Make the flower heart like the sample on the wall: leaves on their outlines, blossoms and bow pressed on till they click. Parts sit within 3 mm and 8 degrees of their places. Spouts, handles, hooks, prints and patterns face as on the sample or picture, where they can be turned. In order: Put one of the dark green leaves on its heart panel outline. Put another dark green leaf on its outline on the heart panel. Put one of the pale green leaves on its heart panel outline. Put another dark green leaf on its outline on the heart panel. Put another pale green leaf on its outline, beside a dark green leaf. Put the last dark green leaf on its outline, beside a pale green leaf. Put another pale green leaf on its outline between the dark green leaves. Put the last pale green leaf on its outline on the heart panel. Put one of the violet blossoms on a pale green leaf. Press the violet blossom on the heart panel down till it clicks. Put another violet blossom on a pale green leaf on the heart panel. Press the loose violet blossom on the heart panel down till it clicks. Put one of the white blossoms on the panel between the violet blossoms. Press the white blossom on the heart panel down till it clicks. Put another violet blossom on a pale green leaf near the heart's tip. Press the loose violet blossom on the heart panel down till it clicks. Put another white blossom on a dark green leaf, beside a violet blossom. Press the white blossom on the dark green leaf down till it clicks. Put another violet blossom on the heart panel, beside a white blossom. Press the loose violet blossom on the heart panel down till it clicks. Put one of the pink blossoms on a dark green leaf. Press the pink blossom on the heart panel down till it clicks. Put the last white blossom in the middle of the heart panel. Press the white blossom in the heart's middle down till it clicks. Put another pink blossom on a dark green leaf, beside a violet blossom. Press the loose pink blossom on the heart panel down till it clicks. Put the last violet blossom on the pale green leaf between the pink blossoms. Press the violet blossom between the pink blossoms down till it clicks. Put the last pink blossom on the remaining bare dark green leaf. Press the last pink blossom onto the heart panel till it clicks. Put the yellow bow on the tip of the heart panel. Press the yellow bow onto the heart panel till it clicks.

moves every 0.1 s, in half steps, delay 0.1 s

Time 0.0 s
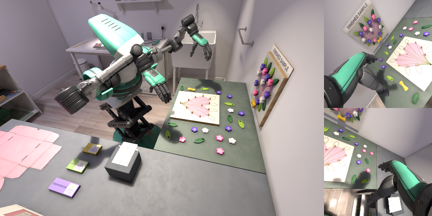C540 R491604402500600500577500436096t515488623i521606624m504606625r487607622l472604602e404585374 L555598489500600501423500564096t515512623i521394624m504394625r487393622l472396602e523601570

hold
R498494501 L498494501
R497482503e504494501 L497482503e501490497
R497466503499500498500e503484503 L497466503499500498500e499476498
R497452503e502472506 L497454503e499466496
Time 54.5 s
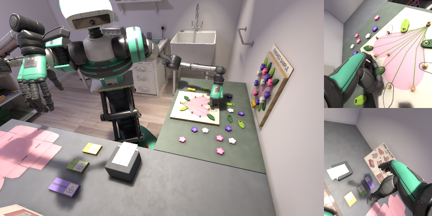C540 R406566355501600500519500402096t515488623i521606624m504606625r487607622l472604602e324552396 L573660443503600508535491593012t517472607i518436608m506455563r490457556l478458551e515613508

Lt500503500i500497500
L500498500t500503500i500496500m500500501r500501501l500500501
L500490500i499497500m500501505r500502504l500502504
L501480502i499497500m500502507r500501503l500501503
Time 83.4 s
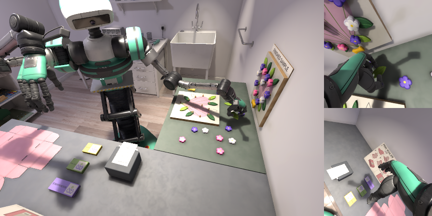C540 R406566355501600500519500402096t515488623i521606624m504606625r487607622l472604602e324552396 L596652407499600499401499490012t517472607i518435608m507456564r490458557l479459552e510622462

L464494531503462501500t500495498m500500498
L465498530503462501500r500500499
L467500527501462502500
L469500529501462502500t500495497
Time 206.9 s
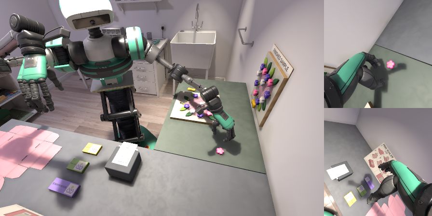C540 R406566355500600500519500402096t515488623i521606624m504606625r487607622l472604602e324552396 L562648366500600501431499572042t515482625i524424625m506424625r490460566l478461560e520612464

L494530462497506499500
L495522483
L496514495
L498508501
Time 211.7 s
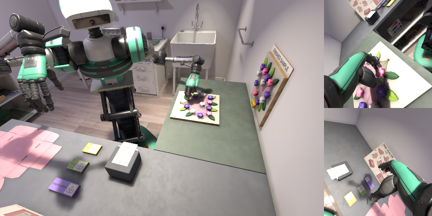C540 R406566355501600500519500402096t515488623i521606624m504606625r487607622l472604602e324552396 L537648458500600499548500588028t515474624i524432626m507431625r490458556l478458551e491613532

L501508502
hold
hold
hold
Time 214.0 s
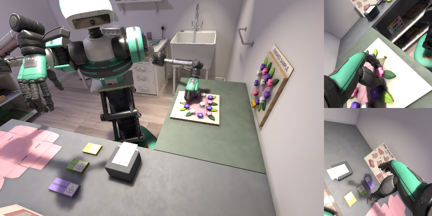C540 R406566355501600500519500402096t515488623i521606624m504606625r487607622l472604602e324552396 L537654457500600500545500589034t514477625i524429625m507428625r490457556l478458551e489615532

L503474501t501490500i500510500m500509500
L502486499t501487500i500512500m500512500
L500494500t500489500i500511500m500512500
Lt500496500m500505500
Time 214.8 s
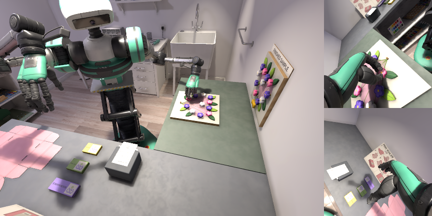C540 R406566355501600500519500402096t515488623i521606624m504606625r487607622l472604602e324552396 L537649458500600500545500589007t515464624i524443625m507442625r490460566l479461560e490614532

L500504500t500501501
L500506500
L500512500
L500518500
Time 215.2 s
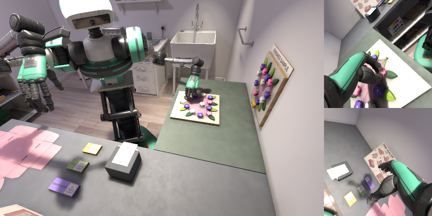C540 R406566355501600500519500402096t515488623i521606624m504606625r487607622l472604602e324552396 L537650458500600500545500589006t515464625i524443626m507442625r490460566l479461560e489614532

L500522500i500499500
L500528500
hold
Li500498500
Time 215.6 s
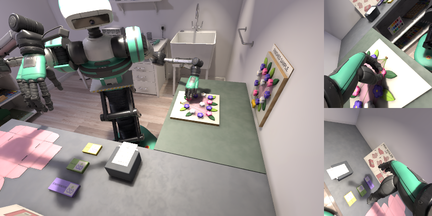C540 R405566355501600500519500402096t515488623i521606624m504606625r487607622l472604602e324552396 L537651458501600500545500590006t515464625i524444625m507443625r490460566l479461560e489614532

L503528501
Lt500499499
L503524501t500502500i500495501m499497501
L502512499t500506500i500491501m499493501
L503498501t501505500i500492501m499494501
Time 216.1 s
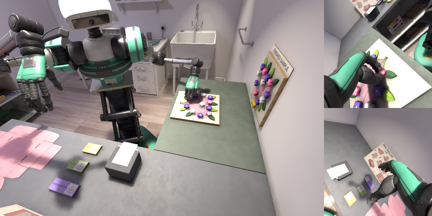C540 R405566355501600500519500402096t515488623i521606624m504606625r487607622l472604602e324552396 L537651458501600500545499589007t515465624i523443625m506442625r490460566l479461560e489614532

L502488499t501512500i500486501m500488501
L501478502t500507500i500488500m500490500
L504470520t500504500i500496500m501496500
L511470541i500502500
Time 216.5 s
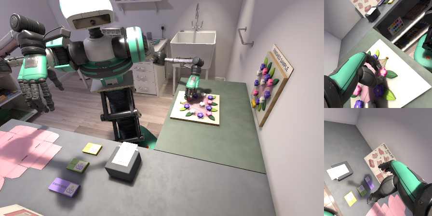C540 R406566355500600500519500402096t515488623i521606624m504606625r487607622l472604602e324552396 L537650458500600500545500589024t515472624i523432626m506434626r490460566l479461560e490614532

L520478569m500502500
L525490591m500502500
L528506602
L529520604500498500500
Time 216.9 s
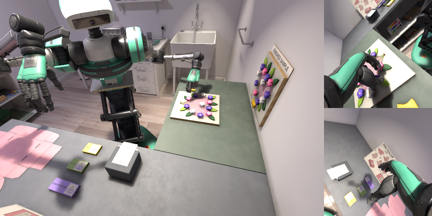C540 R406566355501600500519500402096t515488623i521606624m504606625r487607622l472604602e324552396 L541645471500600500545500590027t515474624i523432625m506432625r490460566l479461560e486611536

L527532596
L522538583
L516534558
L511528534
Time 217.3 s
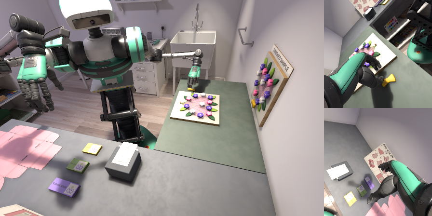C540 R406566355501600500519500402096t515488623i521606624m504606625r487607622l472604602e324552396 L546651491500600499544501590027t515474624i523432625m506433625r490460566l479461560e482610539

L504520513
L501514504
hold
hold
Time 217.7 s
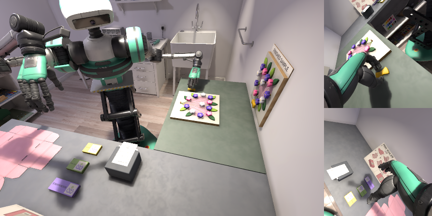C540 R406566355501600500519500402096t515488623i521606624m504606625r487607622l472604602e324552396 L547655495500600500544500590027t515474624i523432625m506433625r490460566l479461560e482610538

L499500498
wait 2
L500500500
hold
L503504495
L503508489500502500500
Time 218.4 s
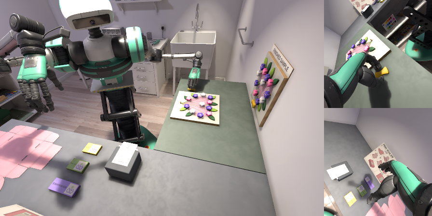C540 R406566355501600500519500402096t515488623i521606624m504606625r487607622l472604602e324552396 L547656495500600500544500590027t515474624i523432625m506433625r490460566l479461560e482610538

L501514491
L501516497t500498500i500503500m500503500
L500516500t500496500i500505500m500505500
L500514500m500506500
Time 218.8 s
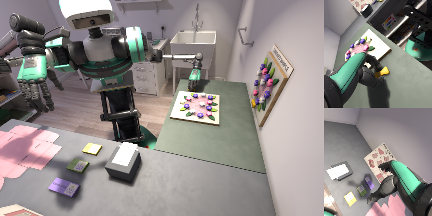C540 R406566355501600500519500402096t515488623i521606624m504606625r487607622l472604602e324552396 L548658494500600500545500590027t515474624i523432625m506433625r490460566l479461560e483611538

Lt500496500i500505500m500506500
L500502500t500497500i500505500m500506500
L500500500t500497500i500505500m500506500
Lt500501500i500506499m500501499
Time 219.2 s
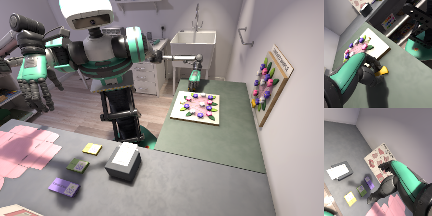C540 R406566355501600500519500402096t515488623i521606624m504606625r487607622l472604602e324552396 L548660494500600500545500590015t515470624i523439626m506440626r490460566l479461560e483611537

Lt500495499i500502499m500502498
Lt501489497i499503498m500504497r500499498l500500498
Lt502483495i499504498m499506497r500500497l501500497
Lt502485495i499505498
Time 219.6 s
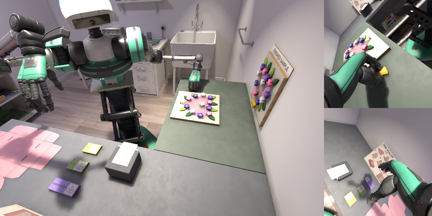C540 R406566355501600500519500402096t515488623i521606624m504606625r487607622l472604602e324552396 L548660494500600500545500590014t515470624i524441625m507442625r490460566l479461559e483611537

L500498500t501486496i499507498m499507497r500500497l501499497
L497490497500502500500t501487496r500500497
L496480493500508500500l500500498
L490470482500518500500r500500497l500500498
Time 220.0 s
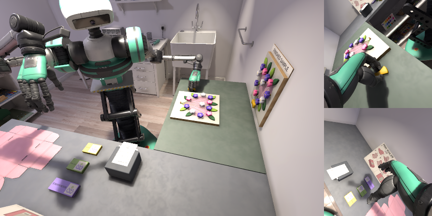C540 R406566355501600500519500402096t515488623i521606624m504606625r487607622l472604602e324552396 L548660494500600500545500589012t515468624i523440625m506442625r490460562l479460556e483611537

L485460471500528500500e521480506
L478452465500534500500m500507498r500499497l500499498
L475448462500538500500
L475452460500540500500
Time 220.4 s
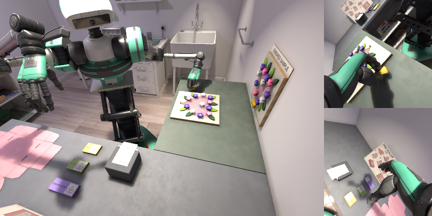C540 R406566355500600500519500402096t515488623i521606624m504606625r487607622l472604602e324552396 L545652488500600500560500580012t515468624i523440625m506442625r490460559l479460553e487608538

L476462459500540500500r500499498l500499498
L476480459499538503500
L476492459499538503500
L475498460500540500500r500498499
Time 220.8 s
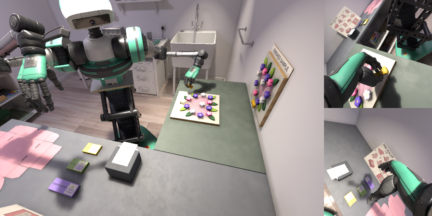C540 R406566355501600500519500402096t515488623i521606624m504606625r487607622l472604602e324552396 L539644480500600500580500560012t515468624i523441625m506442626r490459557l478459551e493605537

L475500460500540500500
L475500460500538500500
L476498459498538501500
L476498459498540501500
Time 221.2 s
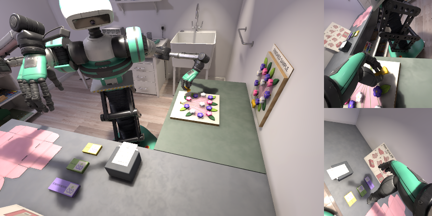C540 R406566355500600500519500402096t515488623i521606624m504606625r487607622l472604602e324552396 L534644472500600500594500535012t515468624i523441625m506442626r490457556l478459551e500605533

L477500461500540500500e539484479
L477500461500538500500e546466481
L475498460500538500500e548462478
L475498460500538500500e543472471
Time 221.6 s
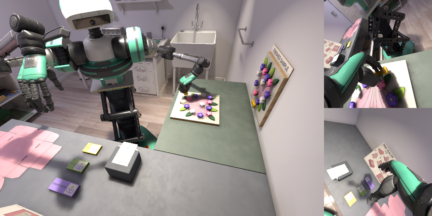C540 R406566355500600500519500402096t515488623i521606624m504606625r487607622l472604602e324552396 L530644465500600500599500510012t515468624i523441625m506442626r490457556l478459551e508601529

L475500460498538501500e540482466
L478506463498536501500
L481512468500530500500
L487518479500522500500
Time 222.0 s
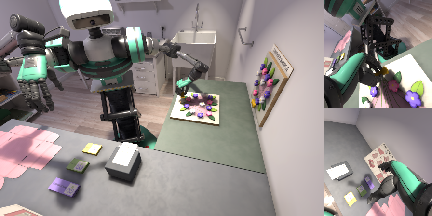C540 R406566355500600500519500402096t515488623i521606624m504606625r487607622l472604602e324552396 L524645455500600500598500480012t515468624i523441625m506442626r490457556l478459551e517596522

L492520488500512500500
L496516495
L499510498498502501500
L500506500
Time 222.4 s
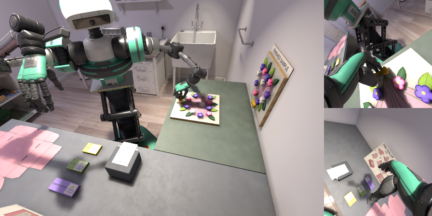C540 R406566355501600500519500402096t515488623i521606624m504606625r487607622l472604602e324552396 L522649452500600501595500469012t515468624i523441625m506442626r490457556l478459551e520595519

L500504500500500500500
hold
hold
hold
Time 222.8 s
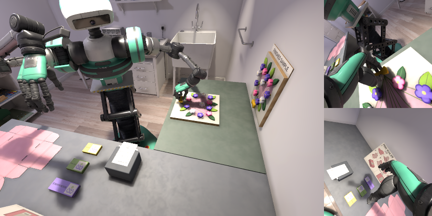C540 R406566355501600500519500402096t515488623i521606624m504606625r487607622l472604602e324552396 L522650452500600500595500469012t515468624i523441625m506442626r490457556l478459551e520595519

L497502497500506500500
L494504496500512500500
L494504496500510500500
L497504499
L500506500
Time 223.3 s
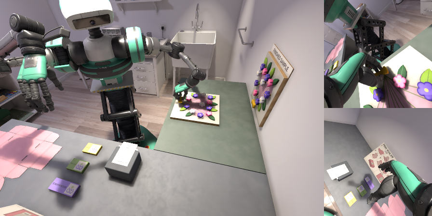C540 R406566355501600500519500402096t515488623i521606624m504606625r487607622l472604602e324552396 L521650451500600500593500464012t515468624i523441625m506442626r490457556l478459551e521594517

L500510500
L500510500
L500510500
hold
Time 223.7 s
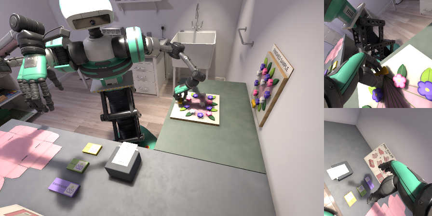C540 R406566355501600500519500402096t515488623i521606624m504606625r487607622l472604602e324552396 L521652451500600500593500463012t515468624i523441625m506442626r490457556l478459551e521595517

hold
hold
hold
L500500500t500494498i500503499m500504498
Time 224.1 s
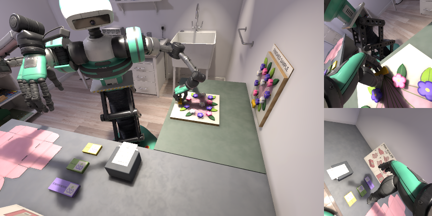C540 R406566355501600500519500402096t515488623i521606624m504606625r487607622l472604602e324552396 L521653451500600500593500463012t515468624i523440625m507442626r490457556l478459551e521595517

L500502500t500501500i500501500m500501500
Li500499500m500499500
Lt500501500i500498500m500498500
Lt500501500i500497500m500497500
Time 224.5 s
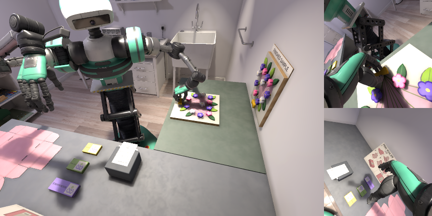C540 R406566355501600500519500402096t515488623i521606624m504606625r487607622l472604602e324552396 L521653451500600500593500463015t515470624i523440625m507441626r490457556l478459551e521595517

L500498500t500503500i500497500m500497500
L502488499i500497500m500497500
L504480499t500497500i500503500m500505499r500503510l501502509
L504482499t500495500i500505500
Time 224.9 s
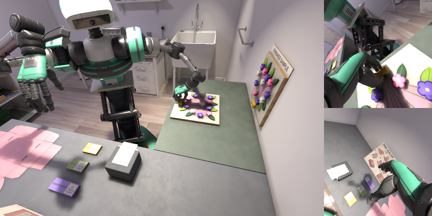C540 R406566355501600500519500402096t515488623i521606624m504606625r487607622l472604602e324552396 L522652451500600500593500463020t515472624i523436625m507438626r490457556l478459551e521595517

L502490499
L500494500t500496500i500505500m500505500
Lt500497500i500505500m500505500
Lt500497500i500505500m500505500
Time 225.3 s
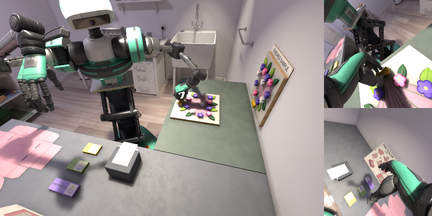C540 R406566355501600500519500402096t515488623i521606624m504606625r487607622l472604602e324552396 L522650451500600500593500463010t515467624i524441625m507444625r490460566l479461560e522595517

Lt500496500i500506500m499504500
L500502500t500496500i500505500
L500504500t500496500m500501500
L500504500t500496500
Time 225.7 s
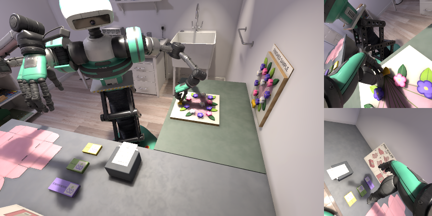C540 R406566355501600500519500402096t515488623i521606624m504606625r487607622l472604602e324552396 L522650451500600500593500463000t515463624i524448626m506449625r490460566l479461560e522595517

L500504500t500496500
L500510500t500496500
L500516500t500497499i500502499m500502499
L500518500t500493497i499504498m499504498r500500498l500500498
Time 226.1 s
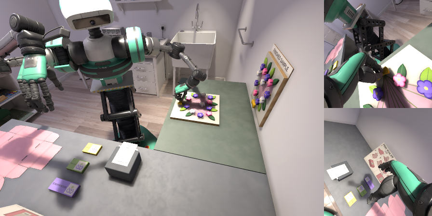C540 R406566355501600500519500402096t515488623i521606624m504606625r487607622l472604602e324552396 L522651451500600500593500463000t515460625i524449626m507449625r490460566l479461560e522595517

L502520499t500496498i499502499m499502499r500500497
L504520499i499502500m500503500l500500497
Lt501493498i499505499m500504499r500500498
Lr500499498l500500498
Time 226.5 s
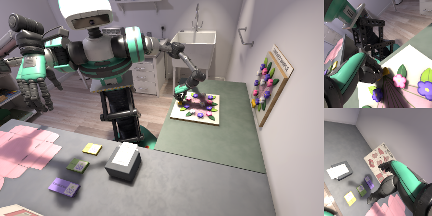C540 R405566355501600500519500402096t515488623i521606624m504606625r487607622l472604602e324552396 L521652451500600501593500463000t515460624i523451625m506451625r490460564l479461558e522595516

Ll500499498
Li499503499m500502499
L506508498t500496498i500498500m500498500r500500501l501500500
L506494498t500497500i501494502m500496501r500500502l500500502e501494502
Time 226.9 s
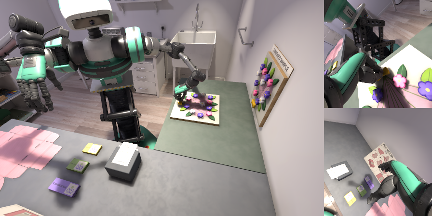C540 R405566355501600500519500402096t515488623i521606624m504606625r487607622l472604602e324552396 L521652451500600500593500463000t515461624i523453625m506452624r490459561l478460555e522595516

L504478499t500505500i501489501m500489501r500502503e501492504
L502460499t500511500i501484501m501485501r500501503l500500502
L506446494500496500500t500517500i501481499m500481500l500500502
L516438484500492500500t500519500i499483499m500481500r500500502
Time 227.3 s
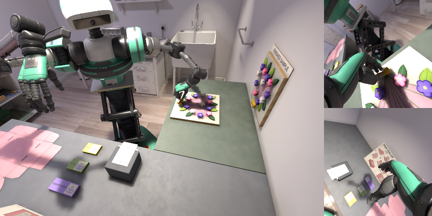C540 R406566355500600500519500402096t515488623i521606624m504606625r487607622l472604602e324552396 L523647451500600500593500464011t515466624i524441626m507439625r490460564l478460558e522594517

L531438473500486500500t500520500i499480499m499481500r500499501
L543438465500482500500t500516500i499484500m500485500l501501501
L548440459500480500500
L547442458500480500500
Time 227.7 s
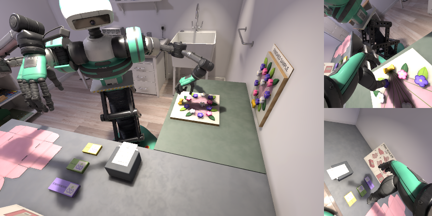C540 R406566355501600500519500402096t515488623i521606624m504606625r487607622l472604602e324552396 L529633445500600500596500474055t515488624i523418625m506418625r490460566l479460559e525592513

L547448458500478500500m500499500
L548454459500478500500e524464463
L548464459500480500500
L548472459499480498500
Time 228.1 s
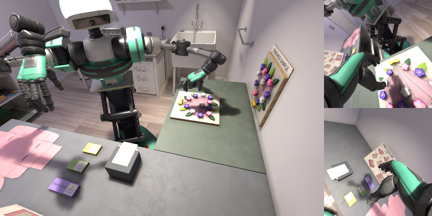C540 R406566355501600500519500402096t515488623i521606624m504606625r487607622l472604602e324552396 L540623436499600500599501489060t515491624i523416625m507416625r491460566l479461559e530587505

L543480463499482498500
L535486470499486498500
L522494483500490500500
L510496491
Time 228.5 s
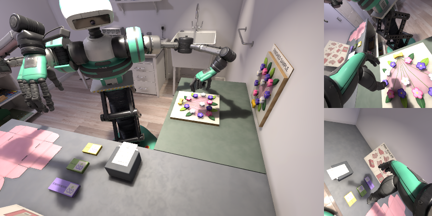C540 R406566355500600500519500402096t515488623i521606624m504606625r487607622l472604602e324552396 L548619429500600501600500501060t515491624i523416625m507416625r491460566l479461559e533580498

L503498497
hold
hold
hold
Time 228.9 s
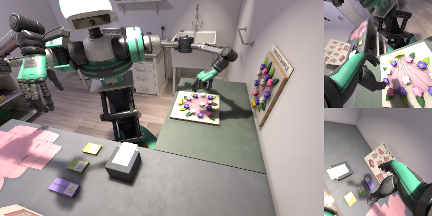C540 R406566355501600500519500402096t515488623i521606624m504606625r487607622l472604602e324552396 L549619429500600500600500502060t515491624i523416625m507416625r491460566l479461559e534579496

hold
hold
hold
hold
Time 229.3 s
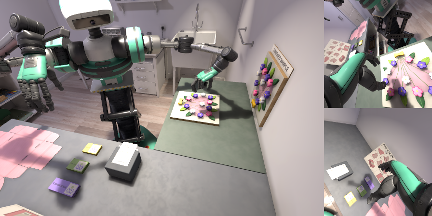C540 R406566355501600500519500402096t515488623i521606624m504606625r487607622l472604602e324552396 L549619429500600500600500502060t515491624i523416625m507416625r491460566l479461559e534579497

hold
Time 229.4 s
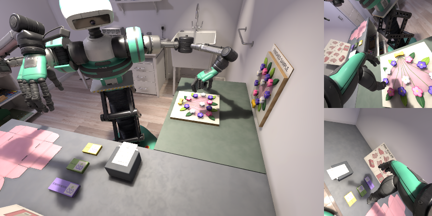C540 R406566355501600500519500402096t515488623i521606624m504606625r487607622l472604602e324552396 L549619429500600500600500502060t515491624i523416625m507416625r491460566l479461559e534579497

hold
hold
hold
hold
L500500500
done
